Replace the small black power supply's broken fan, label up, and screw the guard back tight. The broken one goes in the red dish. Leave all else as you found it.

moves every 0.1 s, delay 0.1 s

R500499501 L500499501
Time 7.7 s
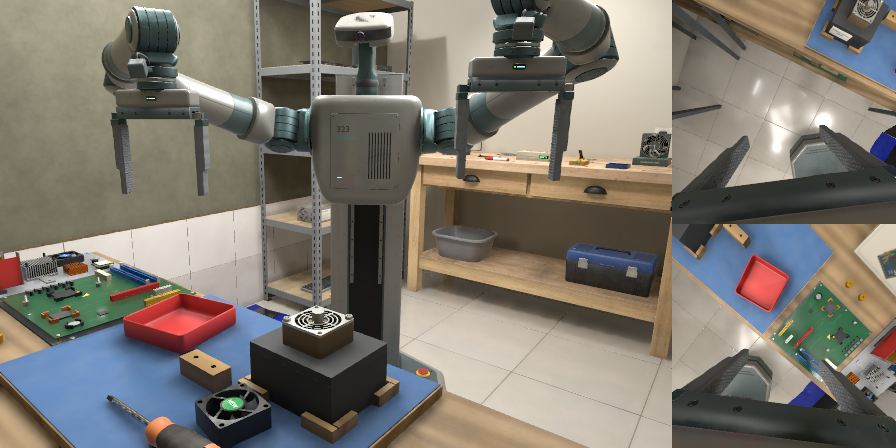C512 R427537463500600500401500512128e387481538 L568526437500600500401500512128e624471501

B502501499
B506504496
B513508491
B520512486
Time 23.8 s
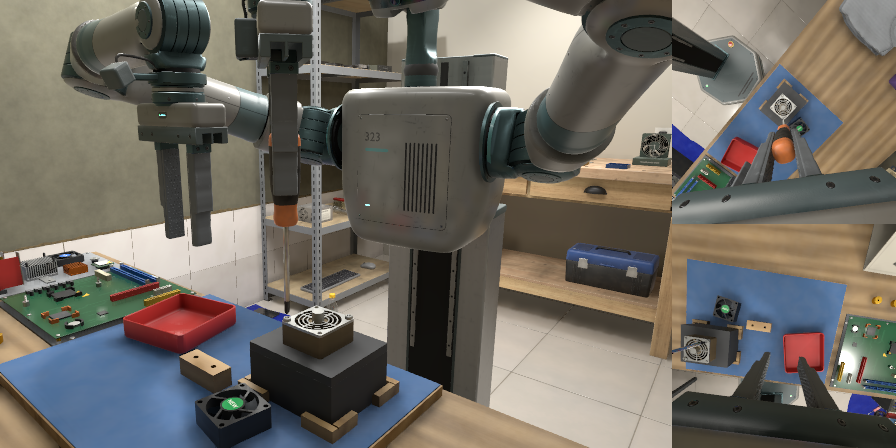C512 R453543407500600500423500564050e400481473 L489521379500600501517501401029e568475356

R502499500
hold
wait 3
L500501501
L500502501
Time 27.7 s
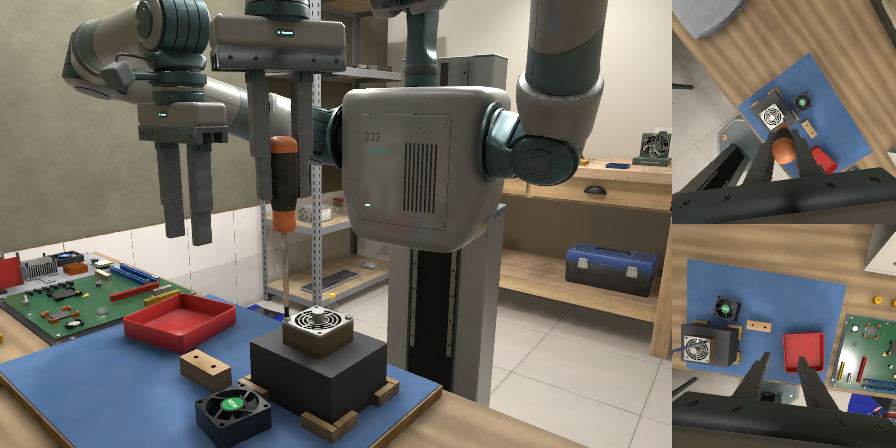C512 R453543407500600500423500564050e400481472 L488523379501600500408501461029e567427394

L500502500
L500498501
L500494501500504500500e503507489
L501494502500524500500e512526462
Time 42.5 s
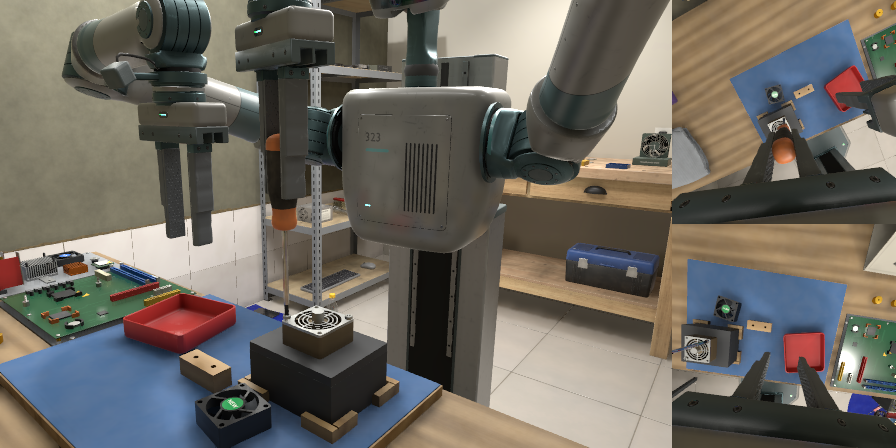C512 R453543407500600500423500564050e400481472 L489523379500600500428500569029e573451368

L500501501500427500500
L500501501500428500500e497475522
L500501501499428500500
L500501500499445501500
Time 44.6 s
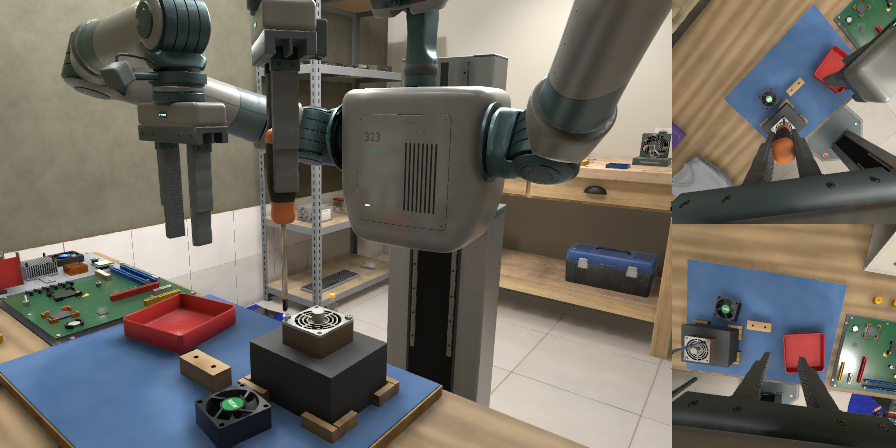C512 R453543407500600500423500564050e400481472 L488521379500600500497500600029e572459363

L501500501500571500500
L501499501500572500500e493522490
L500499501500572500500
L500499501500572500500e492521491
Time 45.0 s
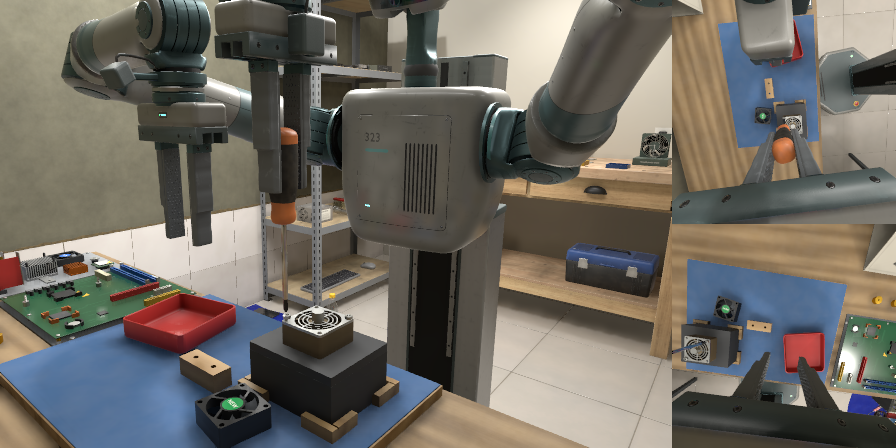C512 R453543407500600500423500564050e400481472 L488521379500600500576500565029e570467359

L500500501500571500500
L501501501500571500500e493520493
L501502501500571500500
L501503501500572501500e493522493
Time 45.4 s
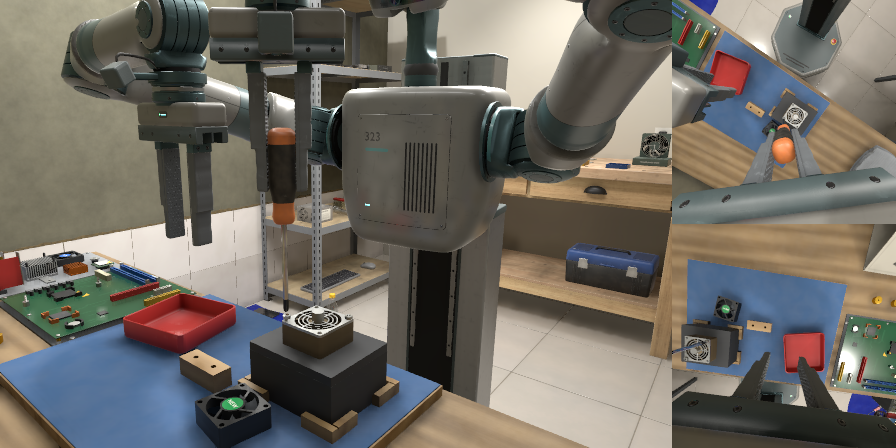C512 R453543407500600500423500564050e400481472 L488521378500600500598500481029e567474356

L500503501500572501500
L501503501500570500500e492520495
L500502501500564500500e493515497
L500502501500526500500e500501500
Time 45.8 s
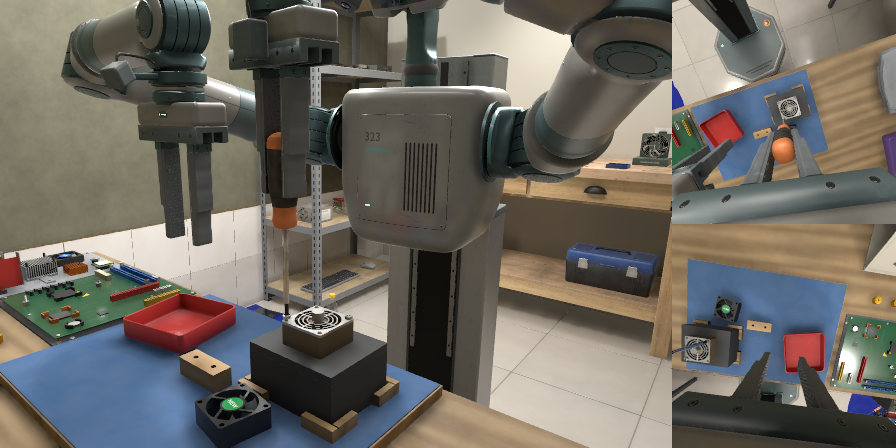C512 R453543407500600500423500564050e400481472 L488522379500600500547500412029e565481354

L501501501500480500500
L501501501500446501500e507486503
L501501500500432501500
L501501500500428500500e506482505
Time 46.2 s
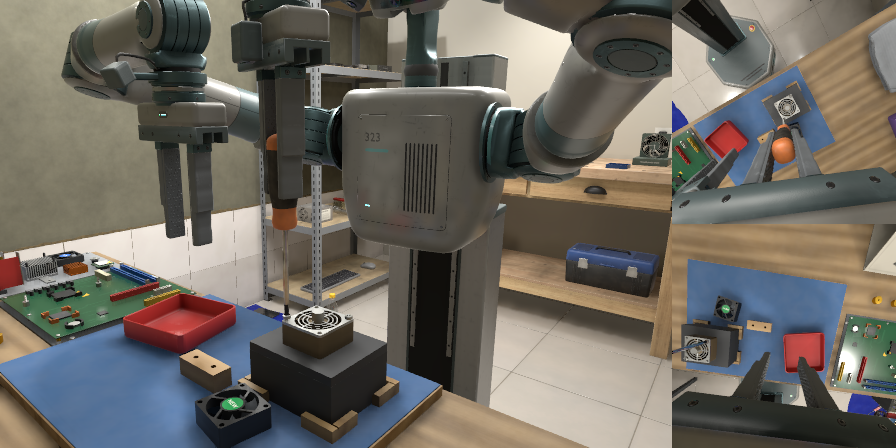C512 R454543407500600500423500564050e400481472 L488523379500600500566500425029e567476355

L501501500500427500500
L501501501500427500500e506480507
L501501501500427500500
L501501501500427500500e505480509
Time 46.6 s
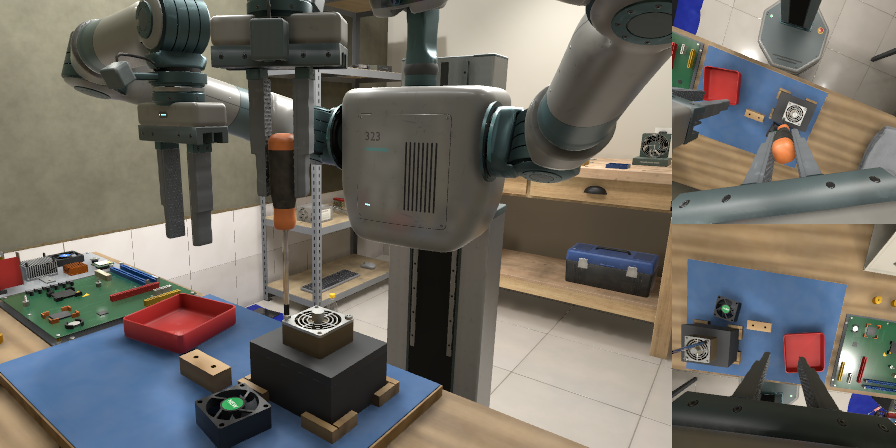C512 R453543407500600500423500564050e400481472 L489522378500600500600500504029e570469358

L500501501500427500500
L500501501500427500500e504480510
L500501501500427500500
L500501501500427501500e504479511
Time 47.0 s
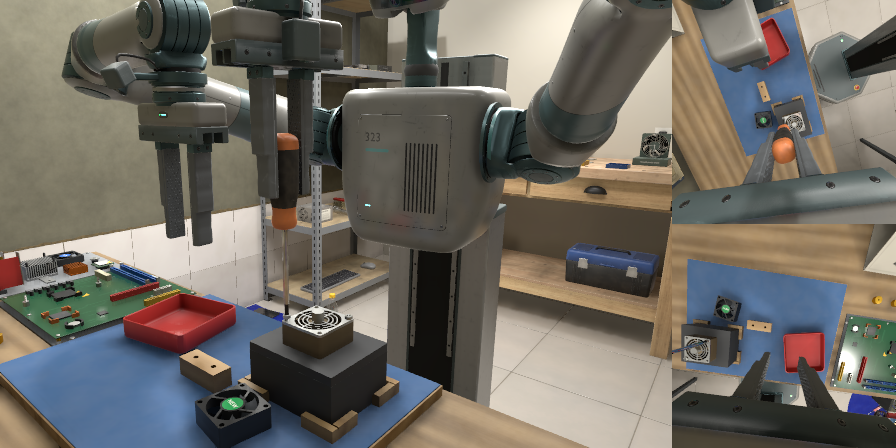C512 R454543407500600500423500564050e400481472 L489522379501600500559500581029e571462361

L500501501500428501500
L500501501500428501500e503477514
L500501501500427500500
L500501501500427500500e501476517
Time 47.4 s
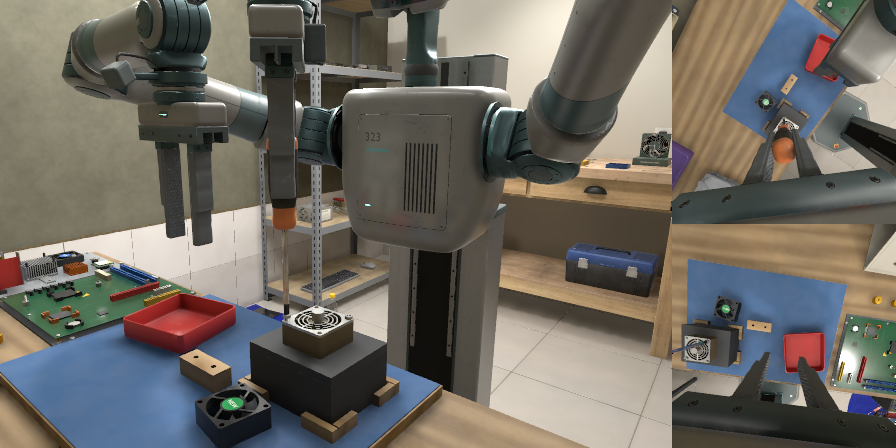C512 R454543407500600500423500564050e400481472 L489522379500600500474500597029e572453366

L500501501499427500500
L500501501499427501500e499476519
L500501501499427501500e498475521
L500501500500427501500
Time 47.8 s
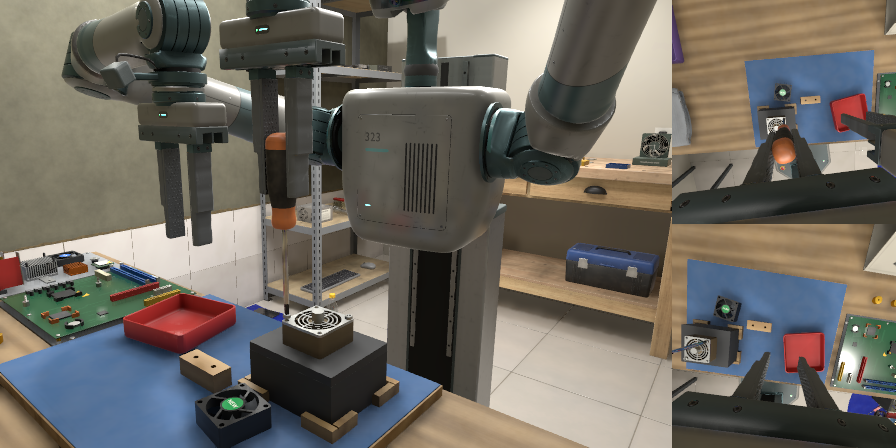C512 R453543407500600500423500564050e400481472 L488522379501600500408501539029e573444373

L500501500500429501500e495476524
L500501500500447500500
hold
hold
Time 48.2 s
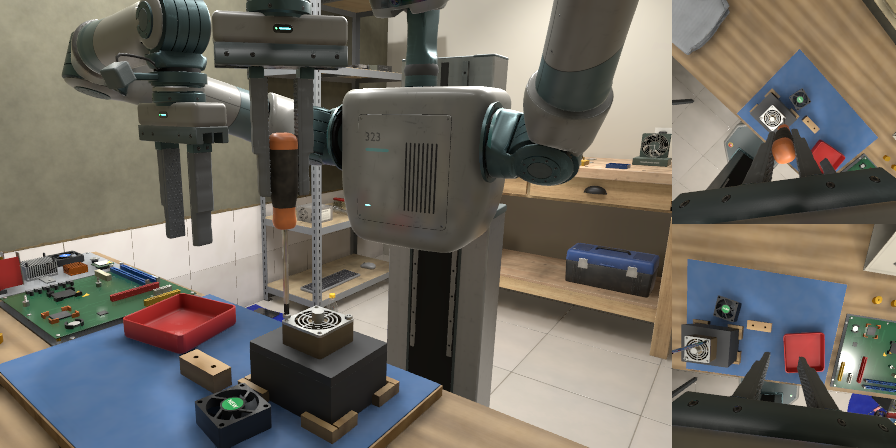C512 R453543407500600500423500564050e400481472 L488522379501600500406501465029e571437380

L501501500500497501500
hold
hold
L501497500
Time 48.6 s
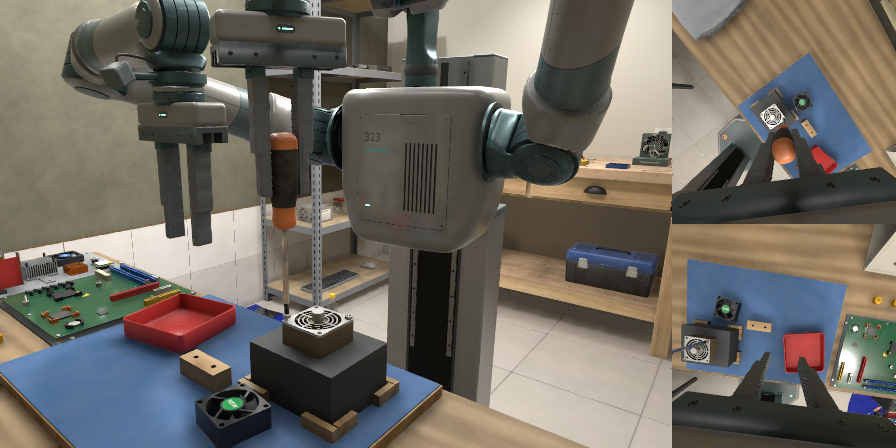C512 R453543407500600500423500564050e400481472 L488522379500600500408500461029e572437380

L501494501500504500500e501508491
L501493501500523500500e502518481
L501495500500546500500e502525475
L501498500500562500500e501528475
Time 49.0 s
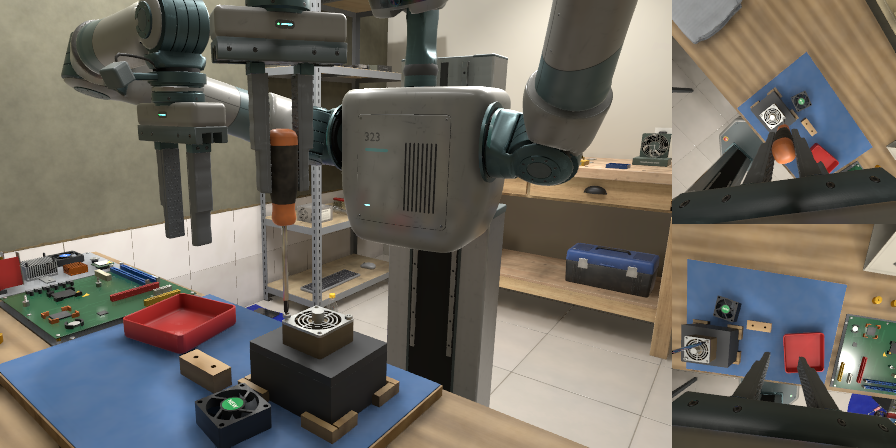C512 R453543407500600500423500564050e400481472 L488521379500600500403500477029e573441376

L501499500500569500500
L501499501500571500500e498527479
L502499501500571500500
L502499501500571500500e497525483
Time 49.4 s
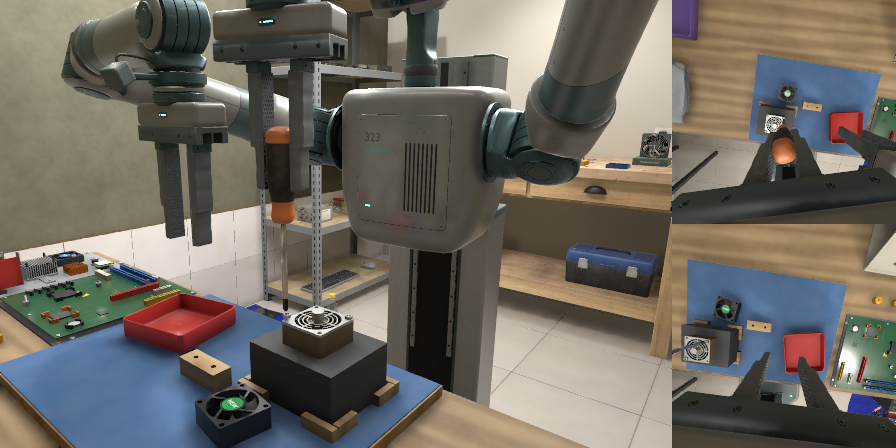C512 R453543407500600500423500564050e400481472 L488521379500600500419500558029e573451368

L501500500500571500500
L501499500500568500500e495523486
L501499500500564500500e496515491
L501499501500563500500
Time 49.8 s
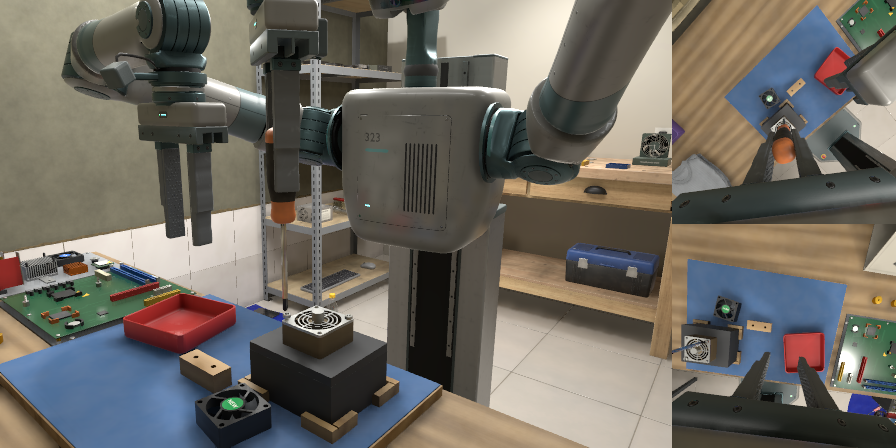C512 R453543407500600500423500564050e400481472 L488521378500600500492500600029e572459363

L501499501499566500500e495517491
L500500501500569500500
L500499500500571500500e493521490
L500500501500571500500
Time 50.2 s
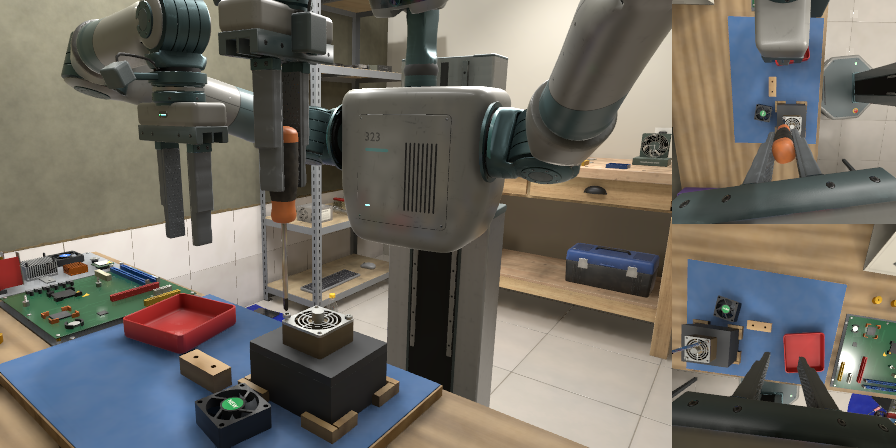C512 R453543407500600500423500564050e400481472 L488521379500600500569500573029e570465359

L501499501500571500500e493520492
L501500501500571500500
L501501501500572500500e493521493
L500503501500572500500
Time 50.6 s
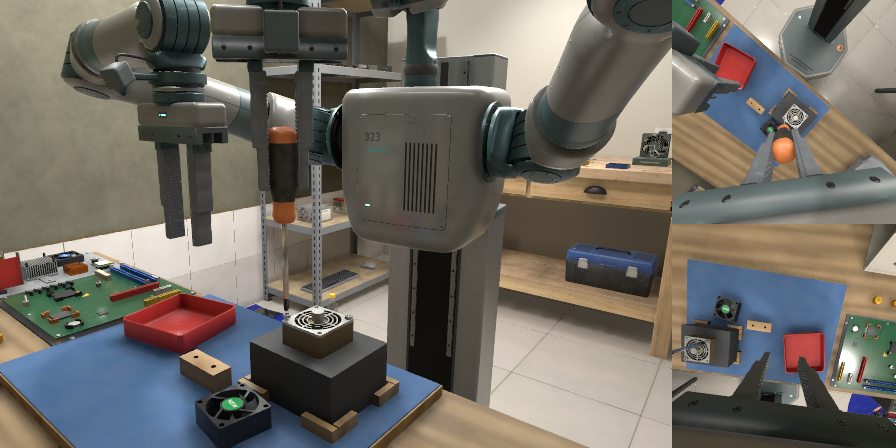C512 R453543407500600500423500564050e400481472 L488521378500600500600500492029e568472357

L500504501500572500500e492520494
L500503501500571500500e492521494
L501502501500570500500
L501502501500547501500e492521495
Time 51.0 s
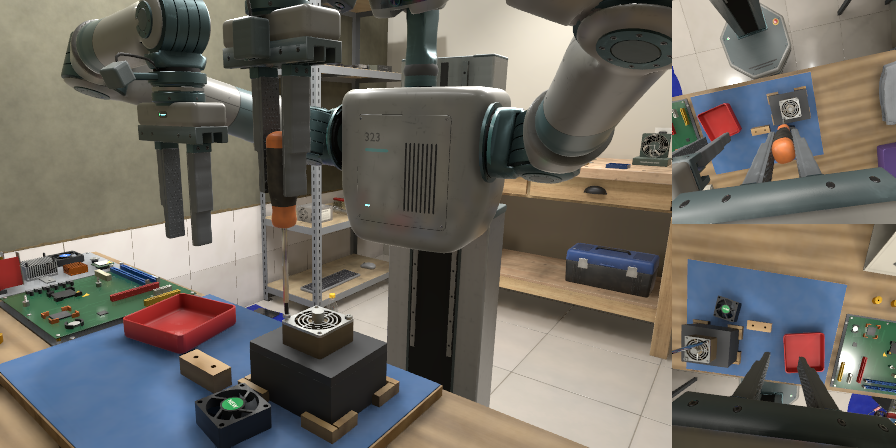C512 R453543407500600500423500564050e400481472 L488522379500600500556500417029e565479355

L501502500500502501500
L501501500500461500500
L501501500500439500500
L501501501500432500500e506486503
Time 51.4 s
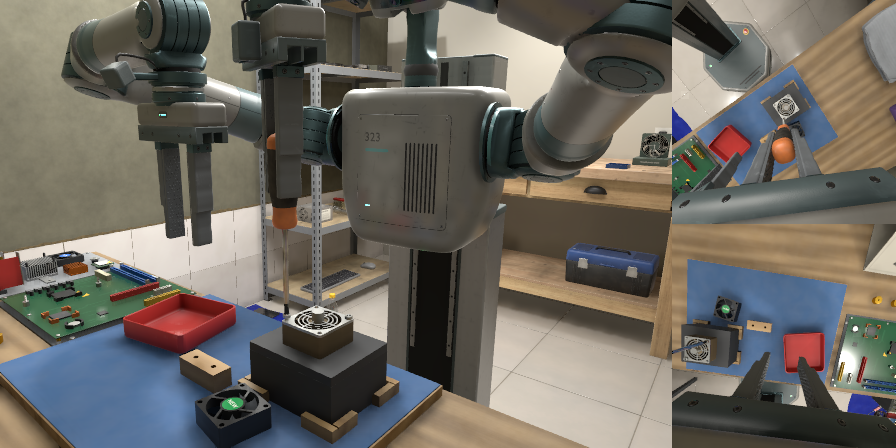C512 R453543407500600500423500564050e400481472 L488522379500600500557500418029e565480354

L501501501500430500500
L501501501500430500500e507482505
L501501501500429500500
L501501501500428500500
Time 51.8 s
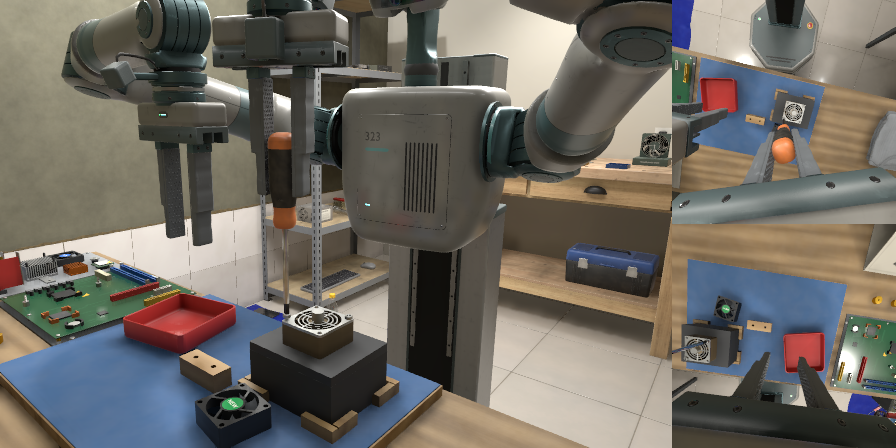C512 R454543407500600500423500564050e400481472 L488522378500600500599500489029e568474356

L501501501500427500500e505482507
L500501501500427500500
L500501501500427500500e505480508
L500501501500427500500
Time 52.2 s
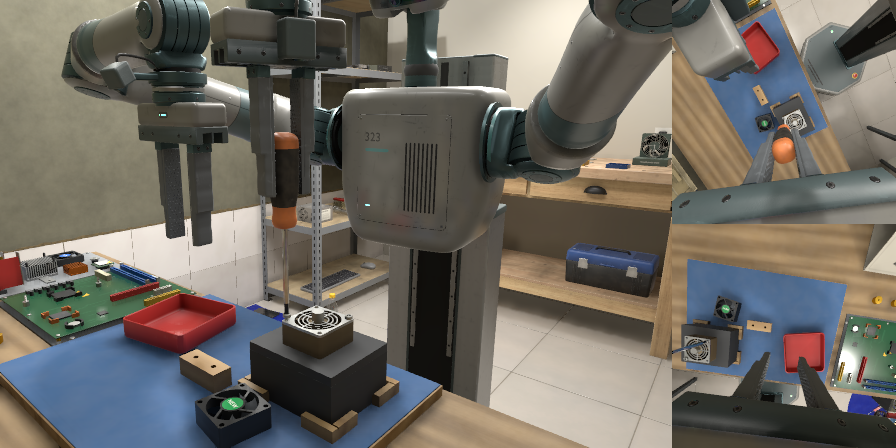C512 R454543407500600500423500564050e400481472 L489522379500600500571500570029e570467359

L501501501500427501500e505479510
L501501501500427501500
L501501501500427501500e504478512
L500501501500427500500
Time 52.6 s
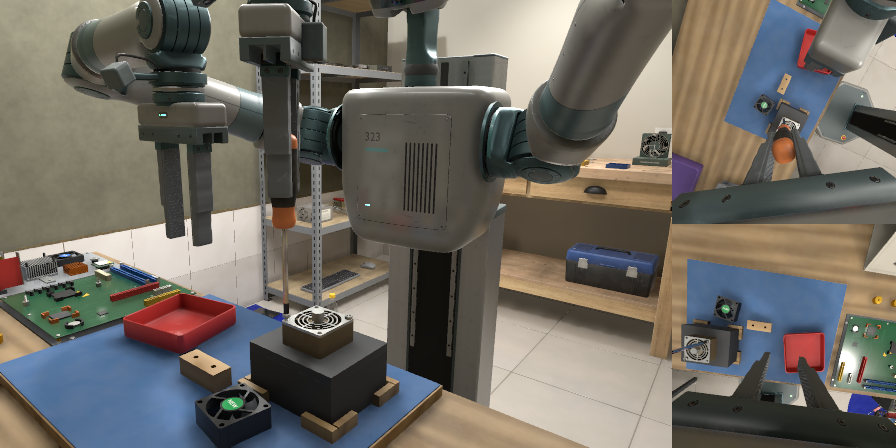C512 R454543407500600500423500564050e400481472 L489522379500600500489500599029e572459362

L500501501500427500500e501477515
L500501501500427500500
L500501500500427500500e500477517
L500501500500427500500
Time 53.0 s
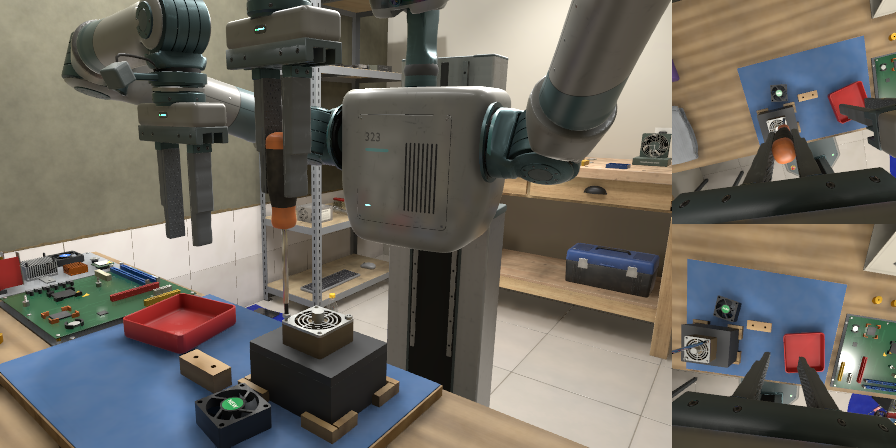C512 R453543407500600500423500564050e400481472 L488522379500600500416500554029e573451368

L500501500500427500500e499475520
L500501500499432500500
L501501500499454501500
hold
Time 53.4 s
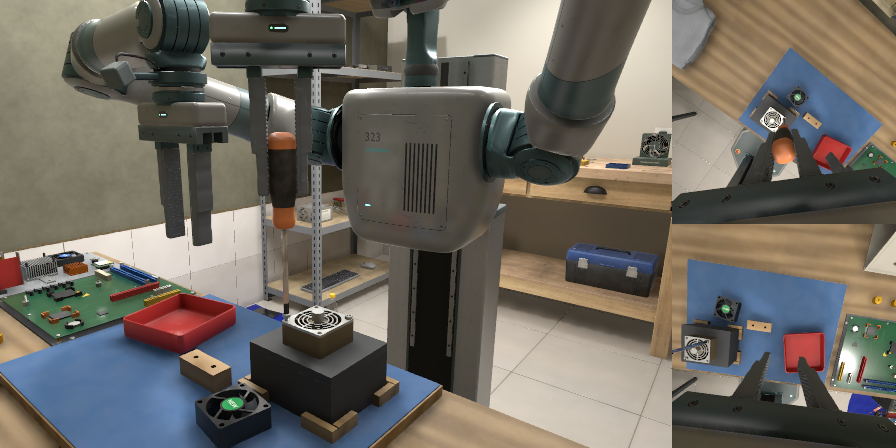C512 R453543407500600500423500564050e400481472 L488522379501600500404501472029e572442375

L501501500500493501500
hold
hold
L501498501500489500500
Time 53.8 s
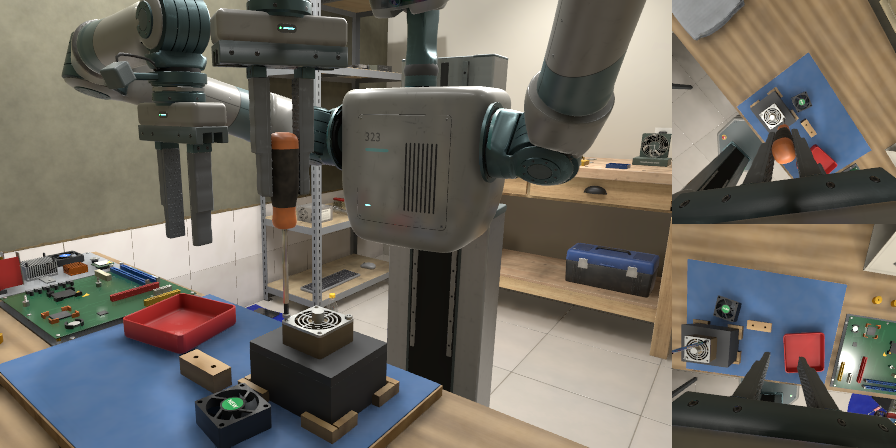C512 R453543407500600500423500564050e400481472 L488522379500600500408500462029e573442375

L501496501499480500500
L501492501499473500500
L501489500500477500500e498489511
L501489501500498500500
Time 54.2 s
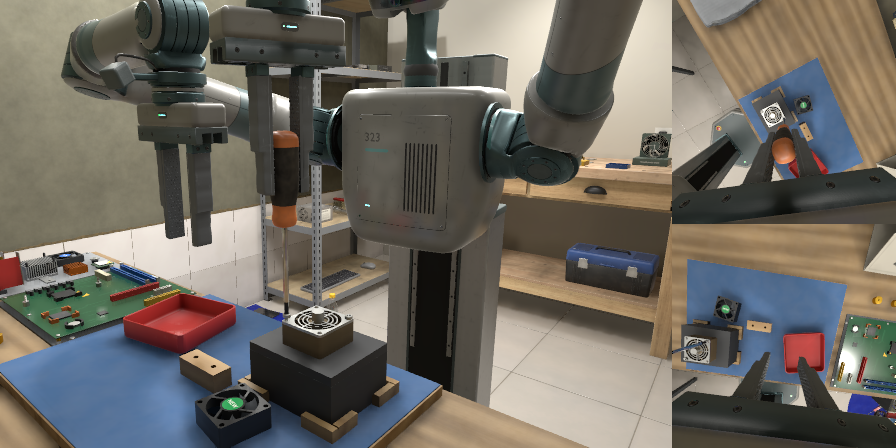C512 R453543407500600500423500564050e400481472 L488521379500600500419500441029e572439379

L502492501500523500500
L504496501500545500500e503516483
L507497500500556500500e506521479
L509498501500562500500e507523478
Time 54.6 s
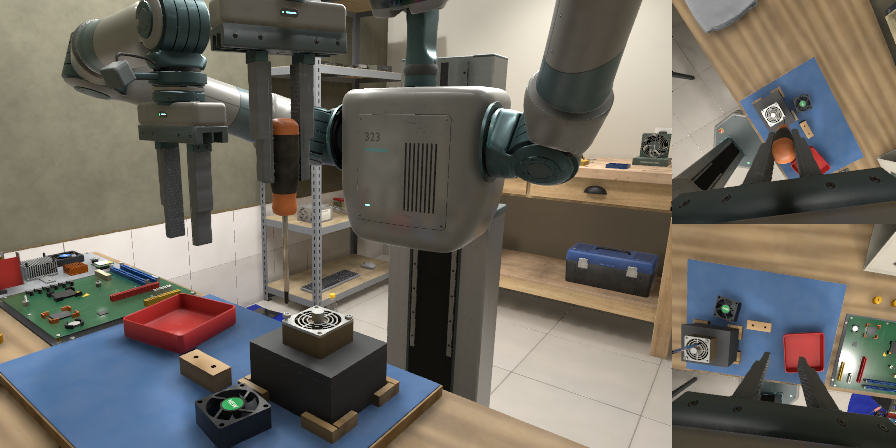C512 R453543407500600500423500564050e400481472 L489518379500600500405500469029e574442375

L510498502500564500500e506524479
L510498502500564500500e505524480
L509498501500564500500e504524481
L509499501500564500500e503523483
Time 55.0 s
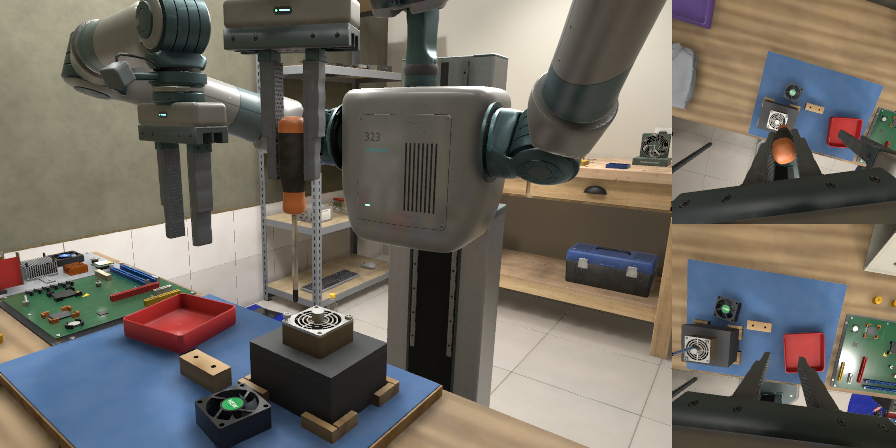C512 R453543407500600500423500564050e400481472 L492518379500600500411500546029e577450368

L510499501500564499500e502523484
L510499501500564499500e502523485
L510498501500564500500e501523486
L509498501500564500500e502522486
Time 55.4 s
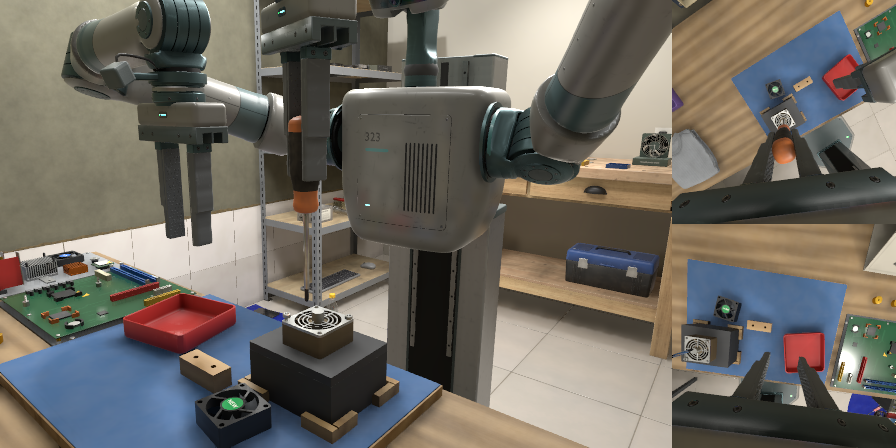C512 R453543407500600500423500564050e400481472 L495518379500600500471500596029e579458362

L509499501500565500500e501522487
L509499502500565500500e500521488
L510500501500564500500e500522489
L510500501500564500500e499521490
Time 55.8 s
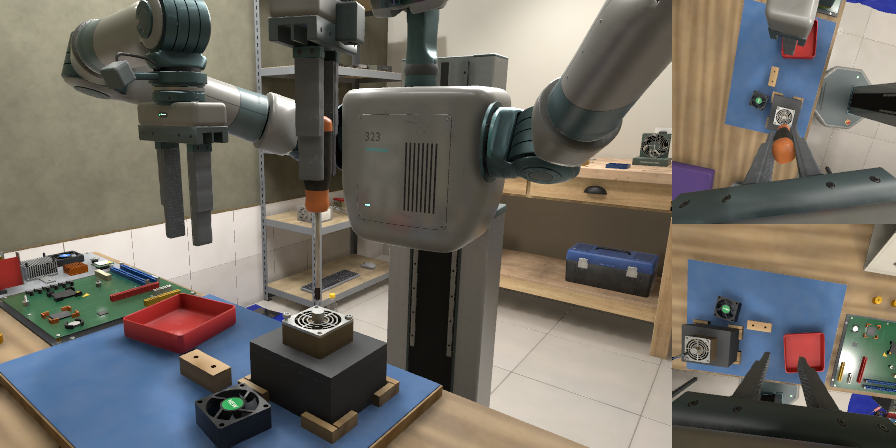C512 R453543407500600500423500564050e400481472 L498518379500600500550500587029e580465358

L510500501499564500500e499522490
L509500502499564500500e498521491
L509500502500564500500e498521491
L509500502500564499500e498520492
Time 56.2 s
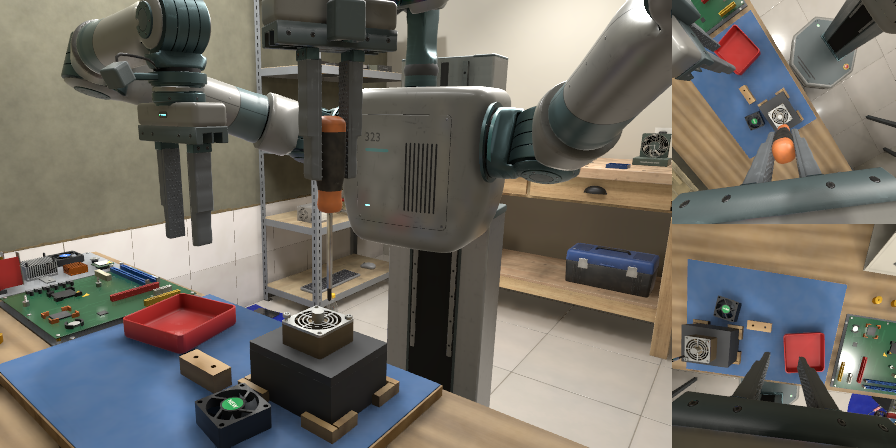C512 R453543407500600500423500564050e400481472 L502518380500600500597500524029e580473355

L509500501500564500500e498521492
L509500502500564500500e497521493
L508501502500564500500e497521493
L506504502500564500500e494521494
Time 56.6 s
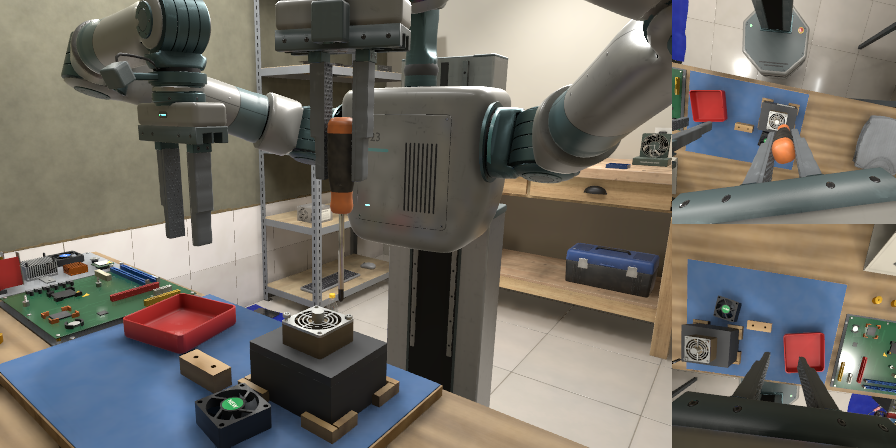C512 R453543407500600500423500564050e400481472 L505518380500600500585500447029e580480352

L504506502500561500500e496517495
L502507502500550499500e502505498
L501505502500537500500e507491502
L501503501500522500500e507489503
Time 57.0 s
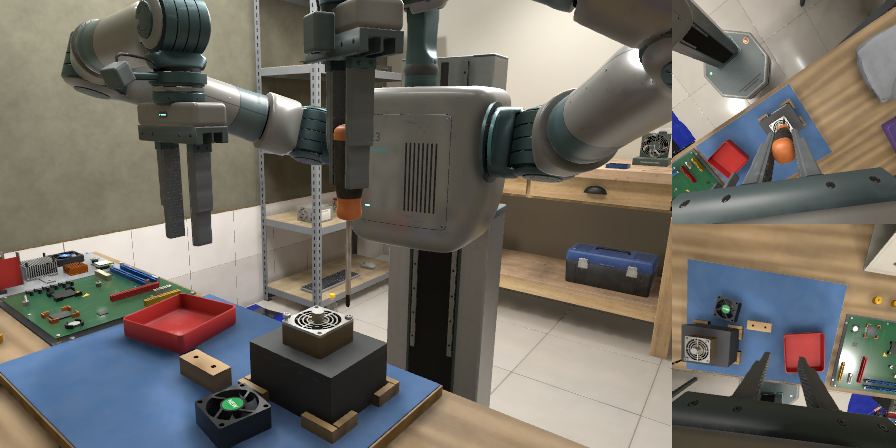C512 R453543406500600500423500564050e400481472 L506521380500600500531500405029e580482351

L501500501
hold
hold
hold
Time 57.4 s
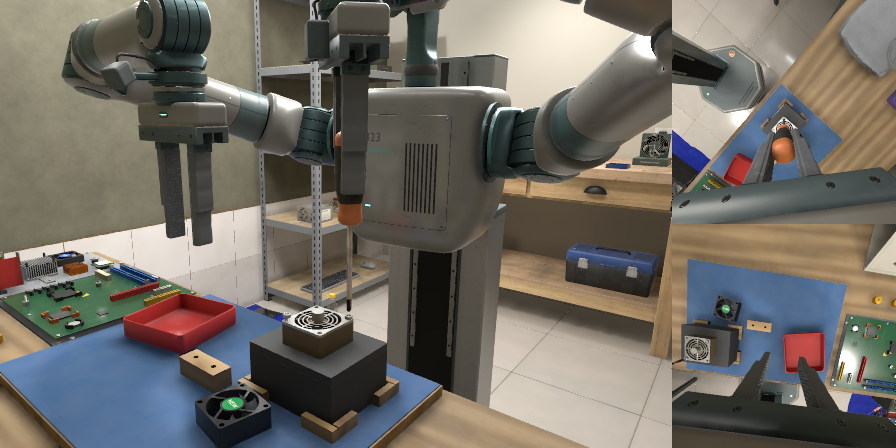C512 R454543407500600500423500564050e400481472 L506522380500600500517500401029e581480352

L500500502e500499500
L500502502e502496501
L500505502e503495501
L501507501500496500500e504496501
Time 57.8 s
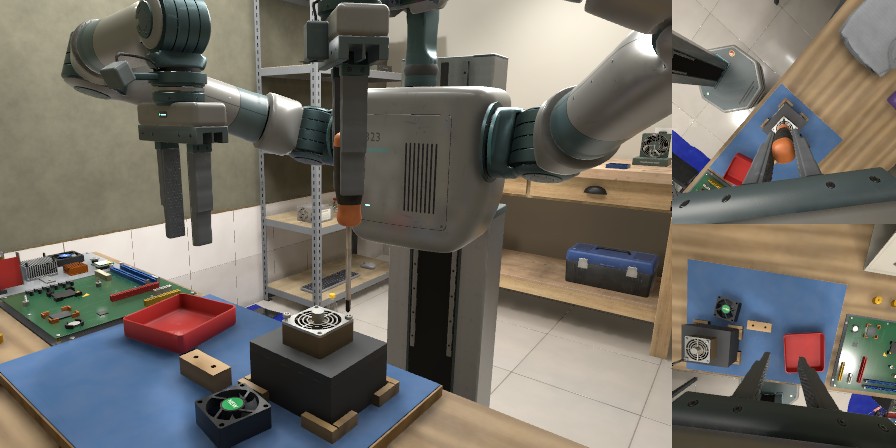C512 R454543407500600500423500564050e400481472 L506522380500600500517500402029e582478352

L501506501500476500500e505491503
L500503501500452501500e506487505
L500503500500435500500
L500503500500429500500e506483507
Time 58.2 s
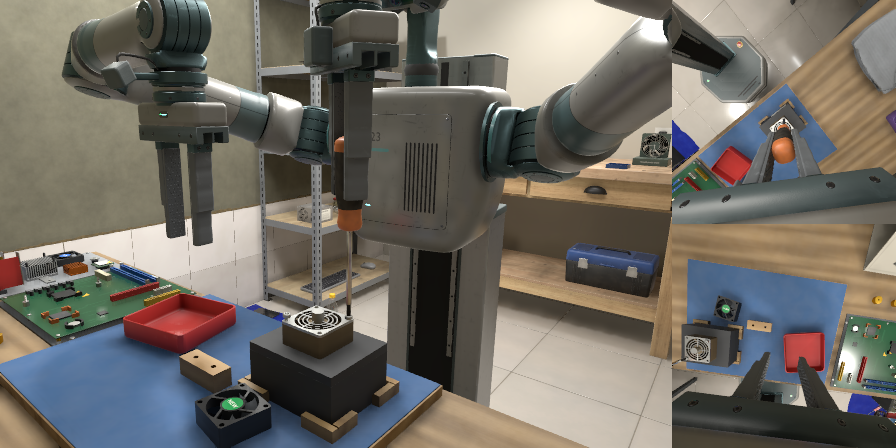C512 R454543407500600500423500564050e400481472 L506523380500600500552500414029e584474354

L500502500500428500500
L500502501500428501500e507481508
L501502501499428501500
L501502501500429501500e506479510
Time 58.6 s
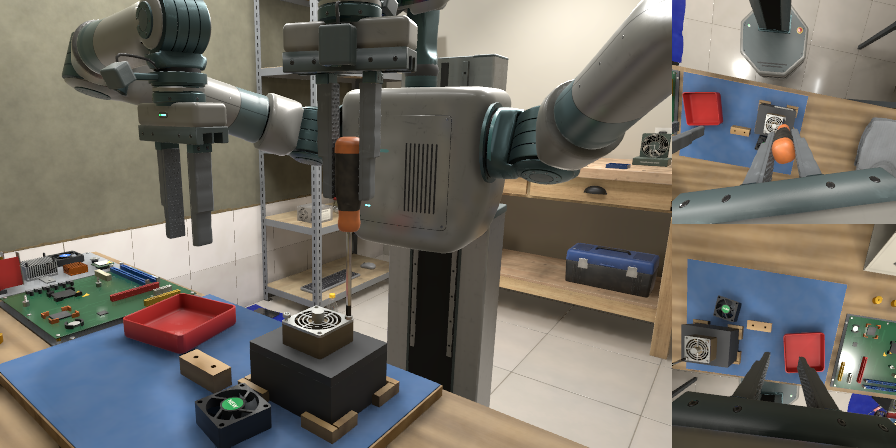C512 R454543407500600500423500564050e400481472 L506523380500600500599500486029e587466357

L500502501500432500500e504484508
L500502501500436500500
L500502501500436500500
L500502501500433501500
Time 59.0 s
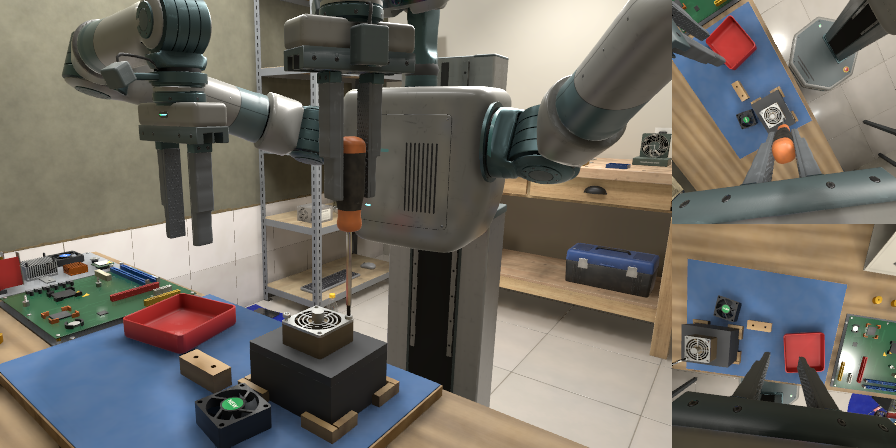C512 R454543407500600500423500564050e400481472 L506523380500600500577500564029e588460360

L500502501500430501500e503481512
L500502501500428501500
L500502501500428500500e501476516
L500502502499428500500
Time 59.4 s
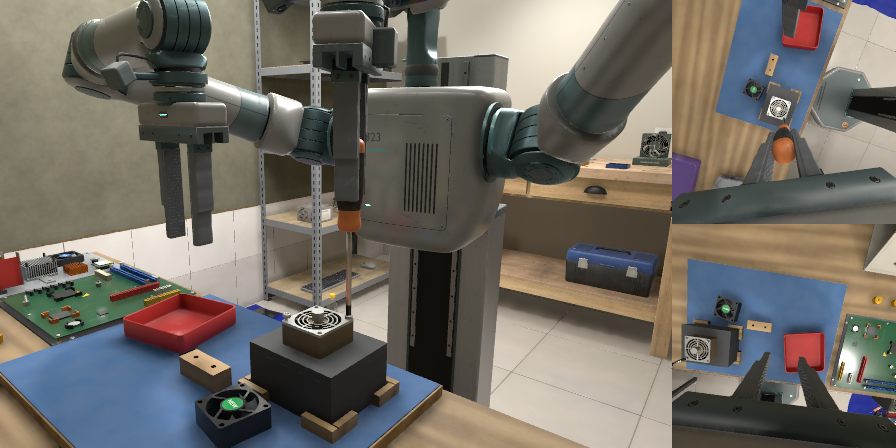C512 R454543407500600500423500564050e400481472 L506523380500600500500500600029e590452365

L500502502499428500500e499475519
L500502502499428500500
L500502501500428501500e497474522
L500502501500428501500
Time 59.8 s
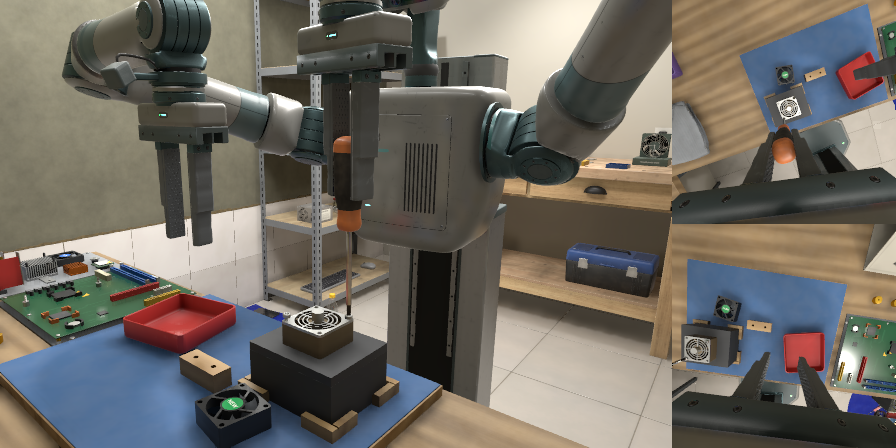C512 R454543407500600500423500564050e400481472 L506523380500600500422500563029e590443373

L500502501500427501500e494473526
L499502501500428500500
L499502501500443500500
L500502501500467500500
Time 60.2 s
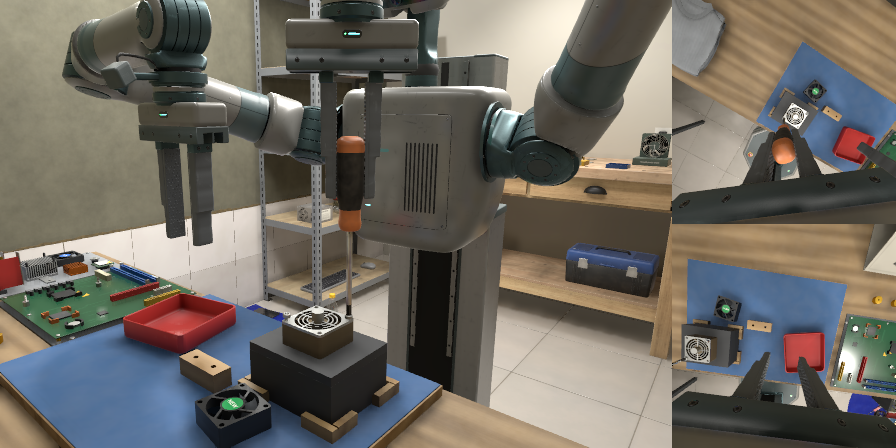C512 R454543407500600500423500564050e400481472 L506523380500600500402500479029e588434382

hold
hold
hold
hold
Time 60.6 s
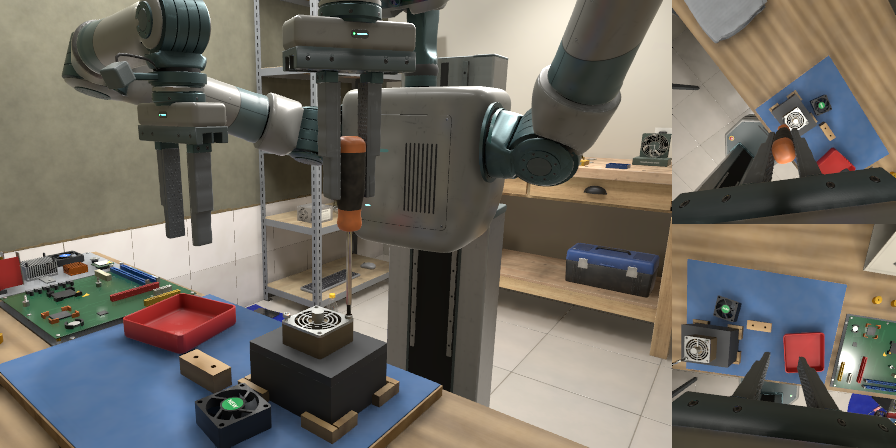C512 R453543407500600500423500564050e400481472 L506523380500600500408500461029e588433383

L500498501
L500494501499504500500e501506493
L500493501499524500500e503517481
L501495501500547501500e504525473
L502498500500563500500e503529471
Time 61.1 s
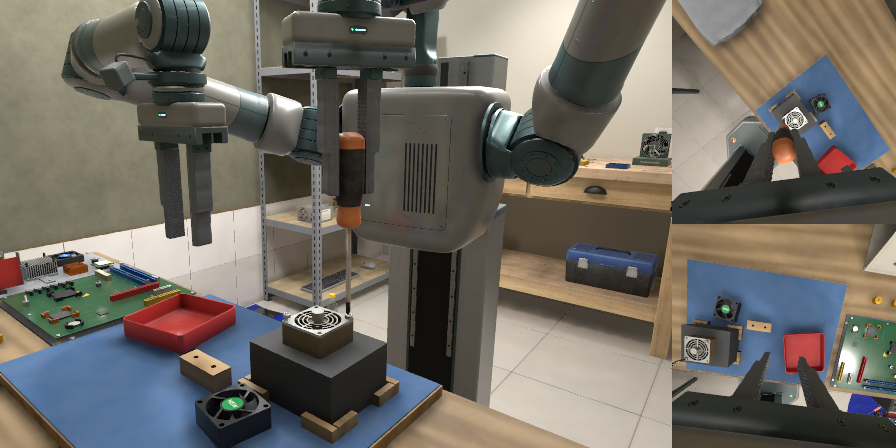C512 R453543407500600500423500564050e400481472 L506522380500600499403500478029e589437378

L502499500500569500500
L501499501500570500500e499529475
L501499501500571500500
L501499501500571500500e496526480
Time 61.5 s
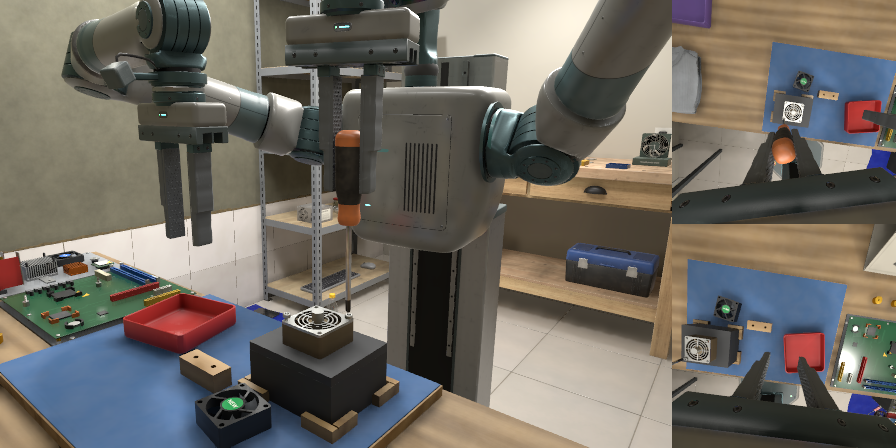C512 R453543407500600500423500564050e400481472 L506522380500600500419500559029e590447369

L501499501500572500500
L500499501500571499500e494525483
L500499500499571500500
L500500500500568500500e494522486
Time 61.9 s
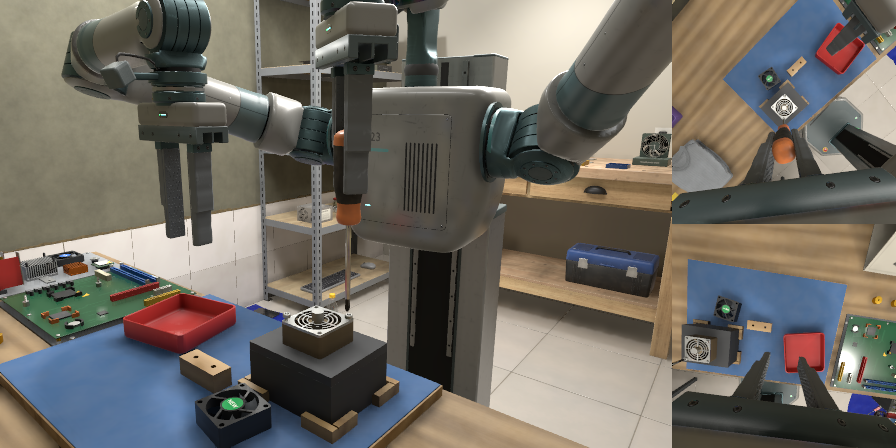C512 R454543407500600500423500564050e400481472 L506522380500600500495500600029e589456362

L500500500500564500500e495515491
L500499501500563500500
L500499501499566500500e494517491
L500499501499569500500
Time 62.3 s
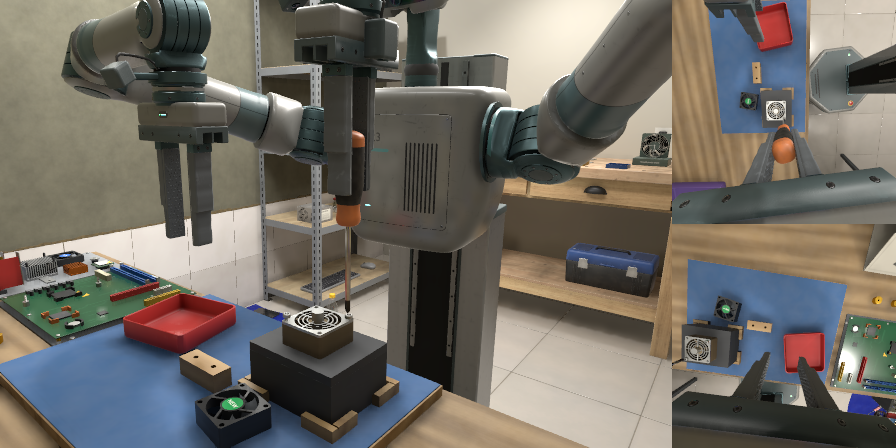C512 R454543407500600500423500564050e400481472 L506522380500600500570500572029e588462359

L500499501500571500500e492522489
L500500501500571500500
L500502501500571500500e492523490
L500503502500571500500
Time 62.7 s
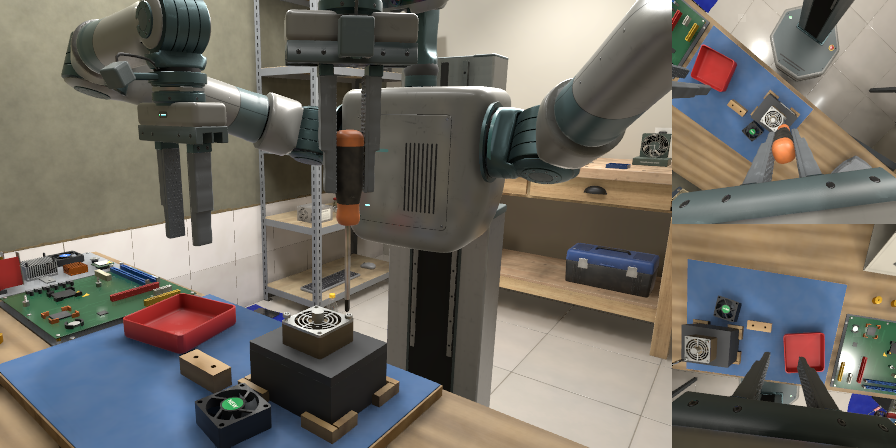C512 R453543407500600500423500564050e400481472 L506522380500600500600500492029e585470355

L501504502500572500500e491523491
L500503502500572500500e491522492
L500502501500572500500
L500502501500544500500
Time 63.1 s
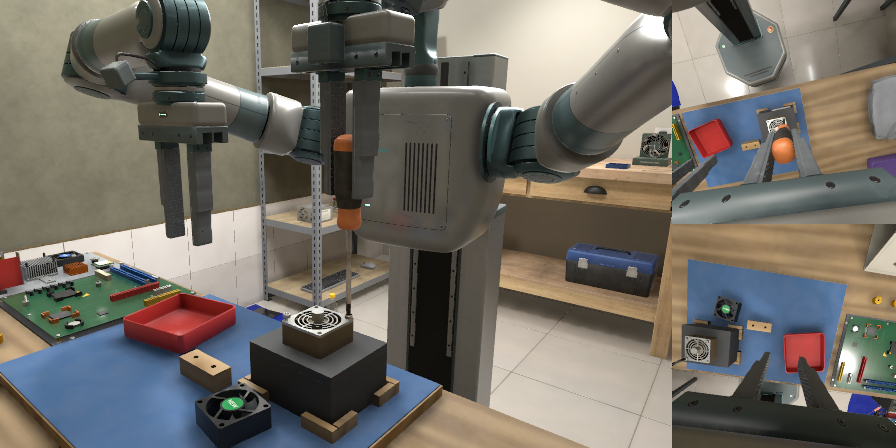C512 R454543407500600500423500564050e400481472 L506523380500600500555500417029e582478352

L500501501500497501500
L501501501500455501500e506490503
L501501501500435501500
L501501500500429501500e509481507
